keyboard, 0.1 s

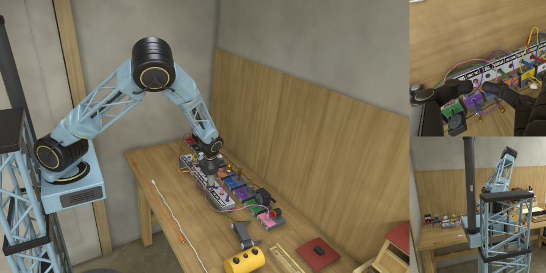R 57 814 1072, 2 95 30, -15 -30 94, 15, tips 0 -20 158, 30 125 157, 0 18 160, -30 124 157. Base. Camera 973, 2 47 88, 100 -5 0

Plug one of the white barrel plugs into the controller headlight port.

> a14 f2 w5 i1 e3 j3 x1
